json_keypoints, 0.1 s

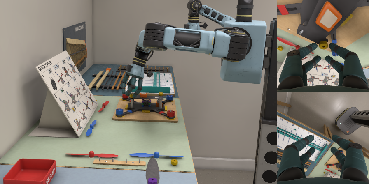R 325 -424 254, 0 0 -100, -70 71 0, 42, tips 19 -29 131, 19 29 131, -19 29 131, -19 -29 131. L 521 60 89, 23 27 -94, -76 65 1, 27, tips 18 22 131, 19 -21 131, -19 -13 129, -19 14 128. Base. Camera 9 1534 509, 29 -92 -26, -95 -31 2
{"right": {"points": [324.9, -423.8, 374.1, 347.0, -445.9, 254.2, 303.5, -401.8, 254.1], "thumb": [18.6, -29.2, 130.6], "index": [18.6, 29.0, 131.4], "middle": [-18.6, 29.0, 131.4], "ring": [-18.6, -28.9, 131.4]}, "left": {"points": [493.5, 27.5, 201.7, 502.8, 75.5, 89.6, 538.4, 45.0, 89.3], "thumb": [18.5, 21.9, 131.1], "index": [18.6, -21.2, 130.8], "middle": [-18.6, -13.2, 128.7], "ring": [-18.6, 13.7, 128.4]}, "base": [0.0, 0.0, 0.000]}

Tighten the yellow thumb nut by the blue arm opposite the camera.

{"right": {"points": [325.1, -423.9, 374.0, 347.2, -445.9, 254.1, 303.7, -401.8, 254.0], "thumb": [18.6, -29.9, 131.2], "index": [18.6, 29.3, 131.4], "middle": [-18.6, 29.3, 131.4], "ring": [-18.6, -29.3, 131.4]}, "left": {"points": [508.3, 20.9, 201.1, 488.8, 66.2, 89.1, 536.6, 60.4, 88.7], "thumb": [18.5, 22.1, 131.1], "index": [18.6, -22.8, 130.9], "middle": [-18.6, -20.4, 131.0], "ring": [-18.6, 20.3, 130.8]}}
